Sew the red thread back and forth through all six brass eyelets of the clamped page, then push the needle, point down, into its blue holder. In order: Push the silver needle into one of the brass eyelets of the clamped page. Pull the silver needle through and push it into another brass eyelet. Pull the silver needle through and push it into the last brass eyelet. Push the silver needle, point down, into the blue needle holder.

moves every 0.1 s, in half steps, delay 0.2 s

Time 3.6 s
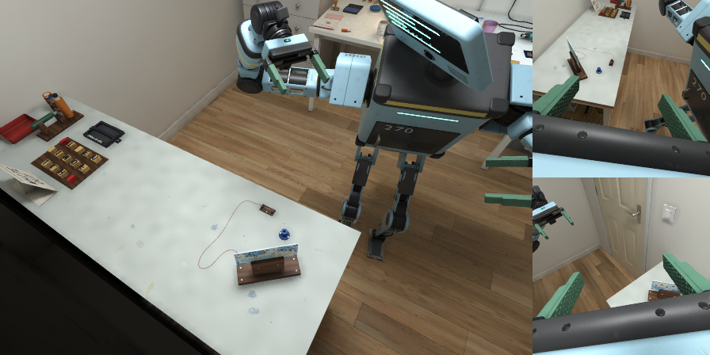C551 R517605401540537416412490454110e479651485 L613636352418542540547508588109e705669354

hold
B502499495
B508497482
B516493465
B523490451
B528488441
B530486435
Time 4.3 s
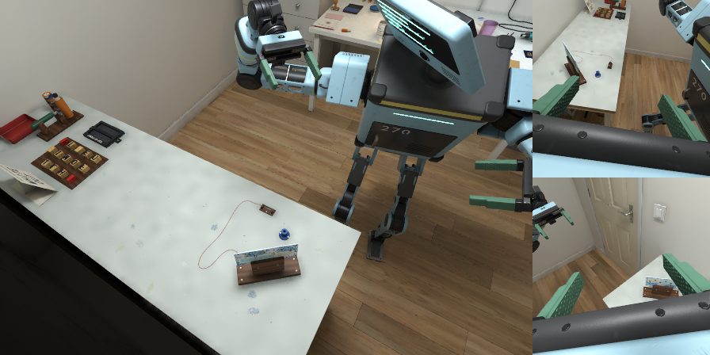C551 R508605407531537412408490463110e477651494 L599636348422542547555508583109e690669341

B529486435
B527488441
B522490451
B516493465
B508497482
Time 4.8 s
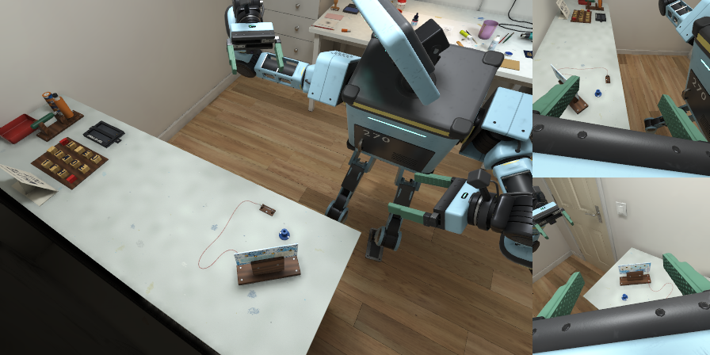C551 R485606423511537408402490485110e476651515 L560636345436542564573508568109e648669318

hold
B499500500
B500499498
B502499495
B504499494
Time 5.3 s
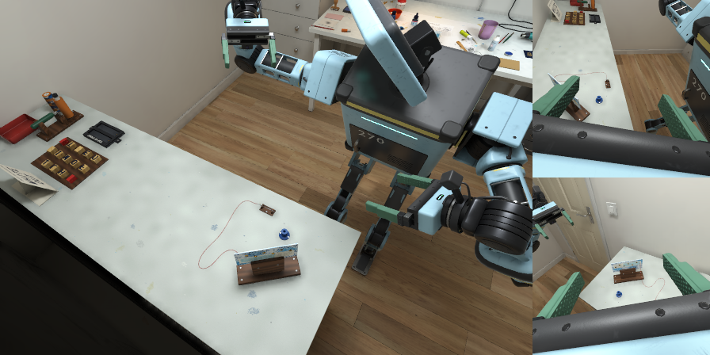C551 R483605426507537407401490488110e476651518 L556636346438542566575508566109e642669316

B504499493
B504498491
B505498489
B506498488
B506498488
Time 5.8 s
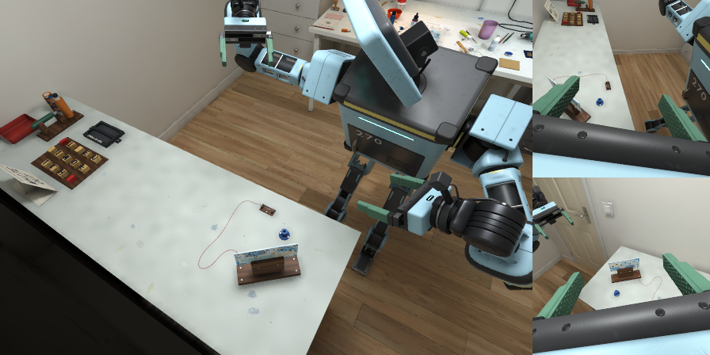C551 R480605429505537407401490491110e476651521 L550636347440542568577508563109e636669313

B506497487
B506497486
B507497485
B508497484
B508497483
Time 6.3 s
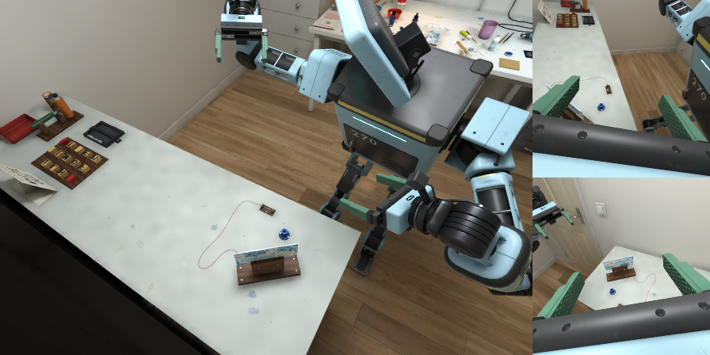C551 R476605434500537407401490496110e477651526 L542636348443542571580508559109e625669310

B508497483
B508497483
B508497483
B508497483
B508496483
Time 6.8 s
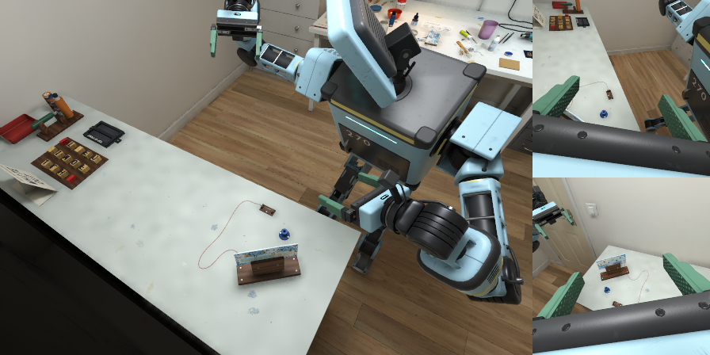C551 R471605440494537407401490503110e478651532 L531636350448542574584508554109e612669307

B507496483
B507497483
B508497483
B508497484
B507497485
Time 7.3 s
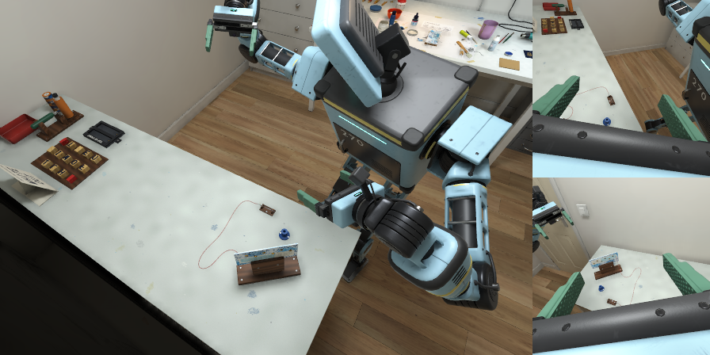C551 R467605447487537408401490510110e480651538 L521636353453542578587508548109e599669304

B506498486
B506498487
B505498489
B505498490
B504498490
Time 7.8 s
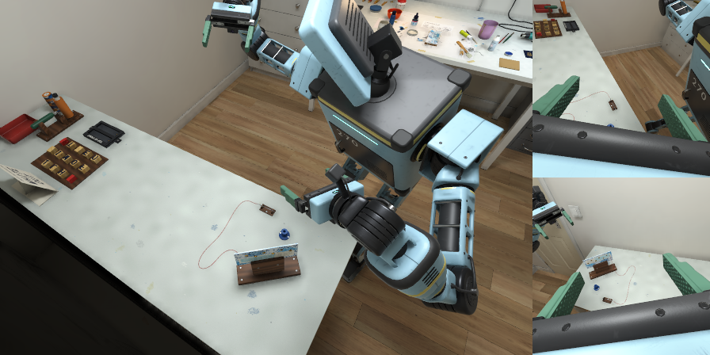C551 R464605452483537409402490515110e482651542 L513636355457542580590508544109e588669303

B504498491
B503499493
B503499495
B502499496
hold
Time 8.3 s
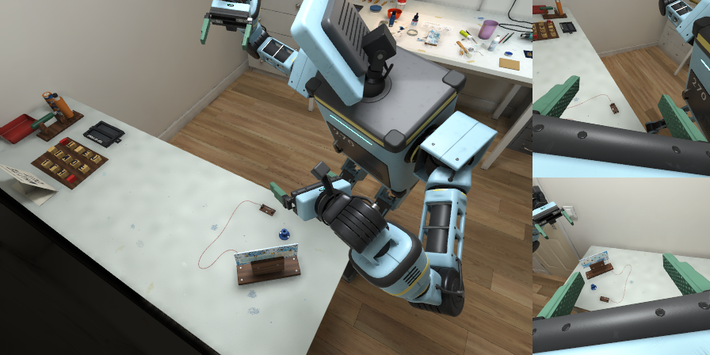C551 R462605455480537409402490518110e483651545 L508636357460542581591508541109e582669303

hold
hold
hold
hold
hold
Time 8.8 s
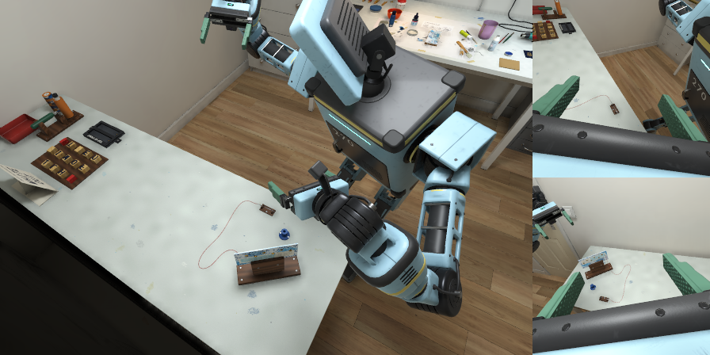C551 R462605455480537409402490518110e483651545 L508636357460542581591508541109e581669303

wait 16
R501518490501496501492 L496508493499500501490
R504540479504490501484 L490518487497502503480
R506564469506482500500 L486530480494502503500
R507578462508476500491 L480536475493502504486
R509588458510474501500 L477542469490504507500
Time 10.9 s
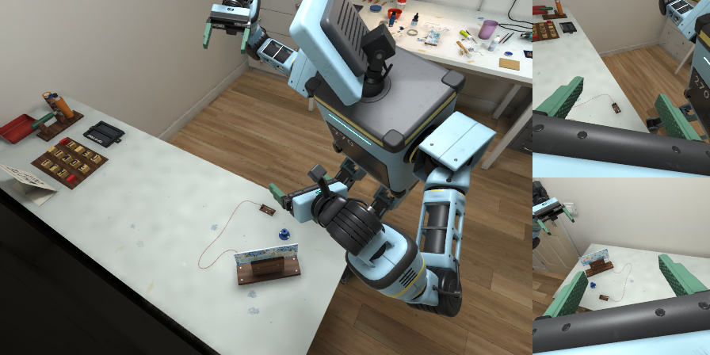C551 R463611452484539409401489513094e481656544 L506639356460543581591510540089e581671303

R509590458511472503492 L476546465489504508490
R509592458511472503500 L476548462489504508500
R509592458510472501492 L475548460489504508490
R507592456510472501500 L475550460489504508500
R506588458510472501492 L476546462489504508490
